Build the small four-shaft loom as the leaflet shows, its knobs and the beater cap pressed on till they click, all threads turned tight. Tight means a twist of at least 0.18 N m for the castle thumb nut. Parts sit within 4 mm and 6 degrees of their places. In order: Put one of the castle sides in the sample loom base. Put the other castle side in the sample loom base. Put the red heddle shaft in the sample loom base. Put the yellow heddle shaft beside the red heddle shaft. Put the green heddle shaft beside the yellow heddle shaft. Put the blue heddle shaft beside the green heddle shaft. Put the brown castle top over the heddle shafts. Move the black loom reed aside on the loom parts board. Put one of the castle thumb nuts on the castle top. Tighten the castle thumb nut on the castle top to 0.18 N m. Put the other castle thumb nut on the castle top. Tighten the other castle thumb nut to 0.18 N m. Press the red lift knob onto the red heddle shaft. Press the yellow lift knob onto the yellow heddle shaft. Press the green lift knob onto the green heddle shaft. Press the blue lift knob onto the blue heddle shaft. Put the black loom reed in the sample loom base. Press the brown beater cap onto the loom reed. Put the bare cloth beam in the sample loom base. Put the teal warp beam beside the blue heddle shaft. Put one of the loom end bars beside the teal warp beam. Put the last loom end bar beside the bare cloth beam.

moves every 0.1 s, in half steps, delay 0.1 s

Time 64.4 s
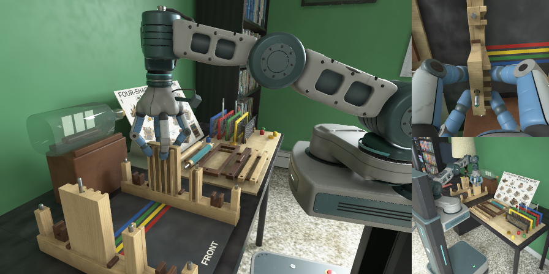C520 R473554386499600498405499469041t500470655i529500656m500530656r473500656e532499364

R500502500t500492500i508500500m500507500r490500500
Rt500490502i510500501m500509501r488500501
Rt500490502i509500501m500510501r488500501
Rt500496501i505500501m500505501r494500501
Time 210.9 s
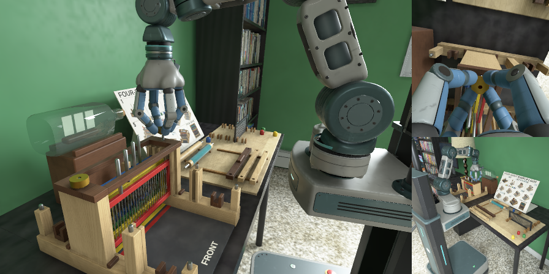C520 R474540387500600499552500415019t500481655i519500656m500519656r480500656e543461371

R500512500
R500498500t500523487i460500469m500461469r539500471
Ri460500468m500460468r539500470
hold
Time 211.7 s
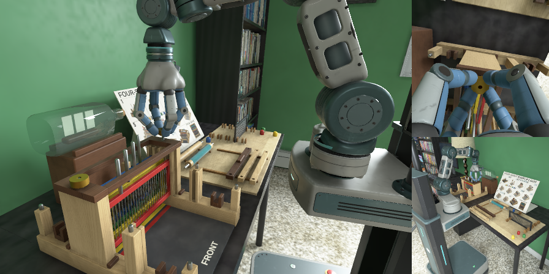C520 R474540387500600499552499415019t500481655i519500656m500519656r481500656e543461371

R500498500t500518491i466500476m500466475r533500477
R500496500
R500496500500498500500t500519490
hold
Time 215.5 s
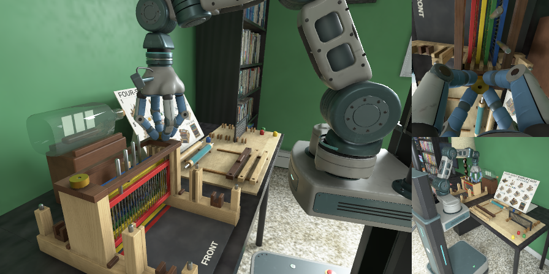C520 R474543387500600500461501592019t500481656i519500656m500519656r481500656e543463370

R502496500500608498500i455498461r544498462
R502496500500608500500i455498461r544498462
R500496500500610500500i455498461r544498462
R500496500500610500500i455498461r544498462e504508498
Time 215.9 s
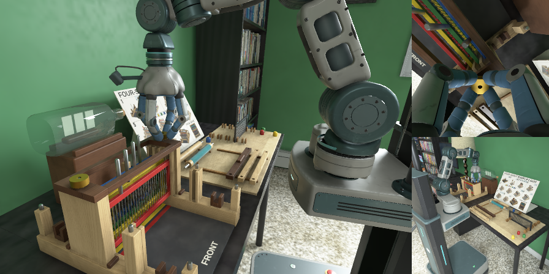C520 R474543387500600500539500592019t500481656i519500656m500519656r481500656e543462371

R500496500500610500500i455498461r544498462
R500496498500598500500t500516492i472499482m500472482r528499482
R500496500500572500500t500502500i497500499m500497499r503500499
R500496500500544500500t500498500i502500500m500502500r498500500
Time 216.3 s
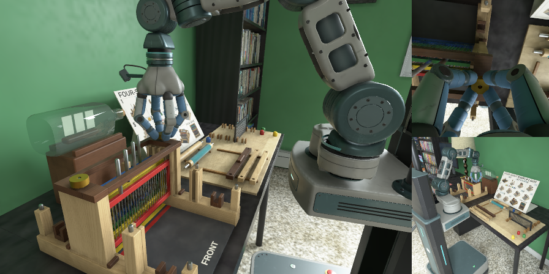C520 R474543387500600499591500541020t500480656i519500656m500519656r480500656e543463370

Rt500496500i504500500m500504500r496500500
Rt500493500i507500500m500507500r494500500
R500500500500500500500t500492500i508500500m500508500r492500500
Rt500495501m500506501r494500501
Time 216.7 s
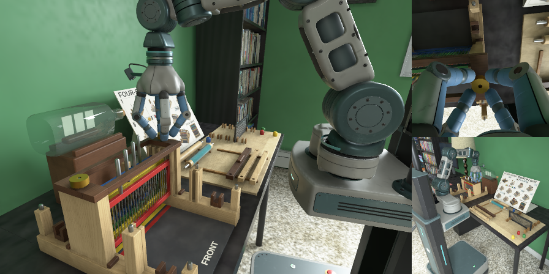C520 R474542387500600499596500529032t500474656i525500657m500525656r475500656e543463370

R500500500500496500500
R502500500500460500500t500499501
R502500500500418500500
R500500500500396500500
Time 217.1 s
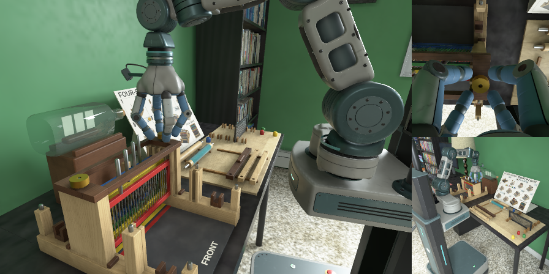C520 R474542387500600499588500547040t500470657i530500657m500529657r470500657e543463370

R500500502500392500500
R500500500500392500500
R500500500498392500500i500500501e502506500
R500500500498392500500m500501500
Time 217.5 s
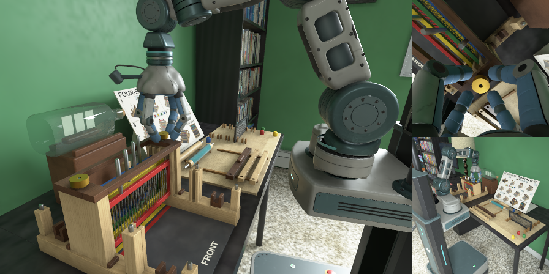C520 R474542387500600500529500596040t500470657i530500657m500529657r470500657e543462370

R500500500500392502500
R498500502500392502500
R500500502500392500500
R500500500500392500500
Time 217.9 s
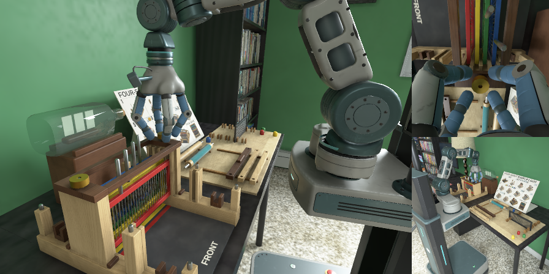C520 R474542387500600499452501587041t500470657i530500658m500530657r470500657e543462370

R500500500500392500500
R500500500500392500500
R500500500500392500500e500504498
R500498500500394500500
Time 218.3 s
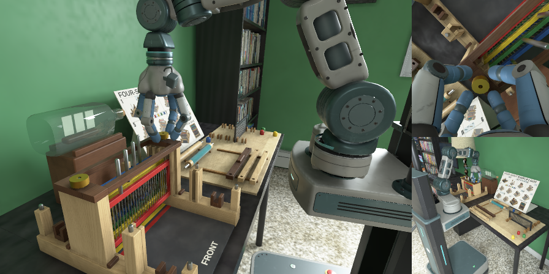C520 R474542387500600499404501527041t500470657i530500658m500530657r470500657e543462371

R500498500500392500500
R500500502500392500500
R500502500500392500500
R500500498500392502500
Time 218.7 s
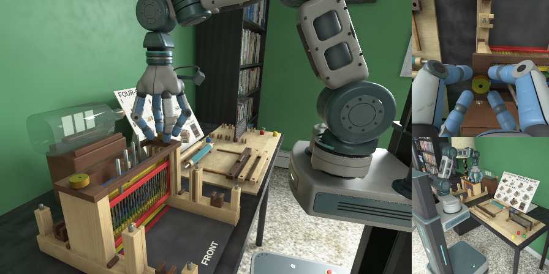C520 R474542387501600499413500450041t500470657i530500658m500530657r470500657e543462371

R500500500498392502500e504504500
R502500500500392500500
R502498500500392500500
R498500500500392500500
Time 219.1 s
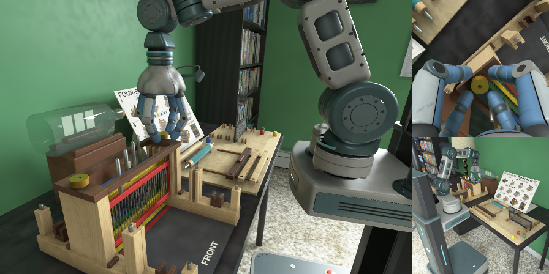C520 R475542387500600499475499403041t500470657i530500658m500530657r470500657e543462371

R498500502500392500500
R500500500500392502500
R500500500500396502500t500505500i494500500m500496500r504500500
R500500500500416500500t500512500i487500500m500488500r511500500
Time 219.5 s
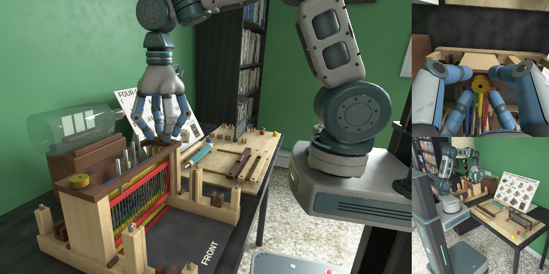C520 R474542387500600499551499414041t500470658i530500658m500530657r470500657e542461371

R500500500500442500500t500512500i487500500r512500500
R502500500500470500500t500506500i494500499m500489500r511500500
Rt500500499i499500499m500499500r502500500
Rt500513493i479500489m500482490r518500490
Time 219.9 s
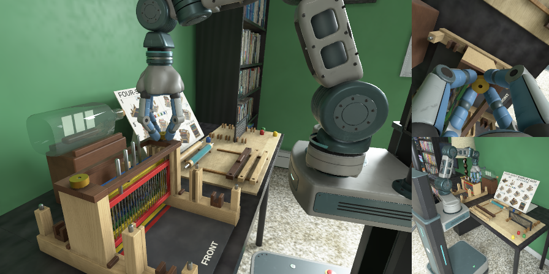C520 R474542387500600499579499438023t500479659i521500659m500521659r479500659e542460371

Rt500525486i464500477m500467478r533500478
Rt500527484i461500473m500464475r536500474
Rm500465475
R500498500500504500500
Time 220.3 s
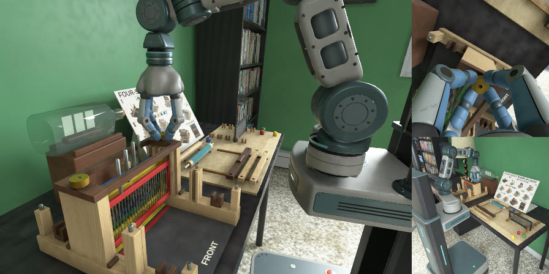C520 R474543387501600499578499438019t500481657i519500658m500519657r481500657e542460371

R500498500500540500500
R500498500500582500500e502504498
R500498500500602500500t500527484i460500471m500463473r537500472
R500498500500606500500t500530481i456500466m500459468r541500467
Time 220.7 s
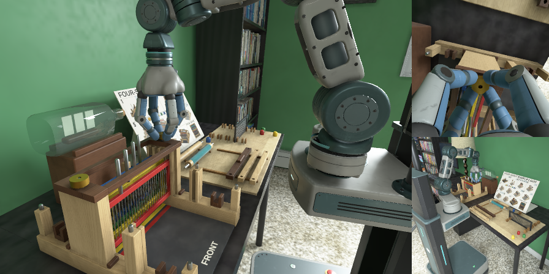C520 R474543387501600499549499413019t500481657i519500658m500519657r481500657e542461371

R500498500500608500500t500533478i453500461m500456463r545500462
R500498500500610500500t500534476i451500457m500454460r546500459
R500498500500610500500e502510496
R500498500500608498500
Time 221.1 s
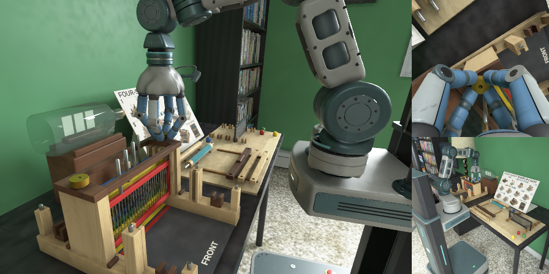C520 R474543387500600499472499404018t500481657i519500658m500519657r481500657e543461371

R500498500500608500500
R500498500500608500500
R500498500500608500500
R500498500500608498500
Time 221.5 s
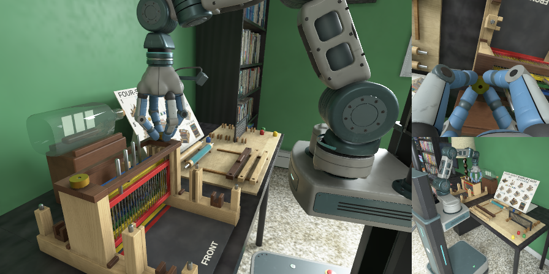C520 R474543387500600499412500452018t500481657i519500658m500519657r481500657e543462371

R500498500500608498500
R500498500500608500500
R500498500500608500500
R500498500500608500500
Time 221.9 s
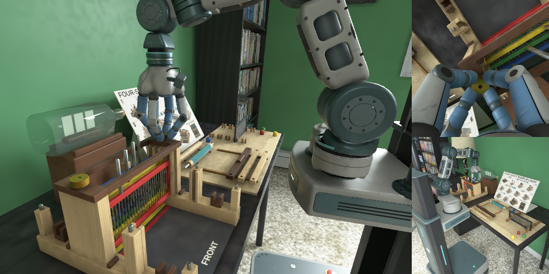C520 R474543387500600499404500529018t500481657i519500658m500519657r481500657e543462371

R500498500500608498500e500508498
R500498500500608498500
R500498500500608500500
R500498500500608500500
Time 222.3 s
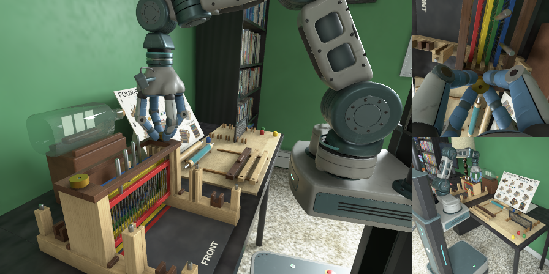C520 R474543387501600499454501589018t500481657i519500658m500519657r481500657e543463370

R500496500500608500500t500533477i452499458r546499459
R500498500500608498500
R500498500500608500500
R500496500500610500500
